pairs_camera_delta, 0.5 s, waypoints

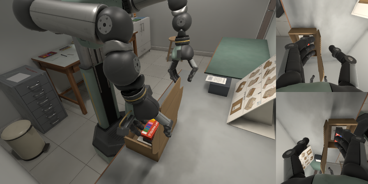R 46 114 455, 34 71 62, -83 -7 55, 74, tips 0 -47 145, 23 45 147, 0 44 147, -23 45 147. L 206 -64 681, 13 93 34, 84 9 -54, 39, tips 0 29 145, 23 -28 147, 0 -28 147, -23 -27 147. Base. Camera 1388, -9 -81 -58

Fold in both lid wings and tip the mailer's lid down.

R: position x=+1 y=+11 z=+13 grip=-11 thumb thumb_x=+0 thumb_y=+7 thumb_z=+0 index index_x=+0 index_y=-7 index_z=+0 middle middle_x=+0 middle_y=-7 middle_z=+0 ring ring_x=+0 ring_y=-7 ring_z=+0 | L: position x=-2 y=+17 z=+4 grip=-9 thumb thumb_x=+0 thumb_y=-5 thumb_z=+0 index index_x=+0 index_y=+5 index_z=+0 middle middle_x=+0 middle_y=+5 middle_z=+0 ring ring_x=+0 ring_y=+5 ring_z=+0 | base forward=+0 left=+0 turn_left=+0.0
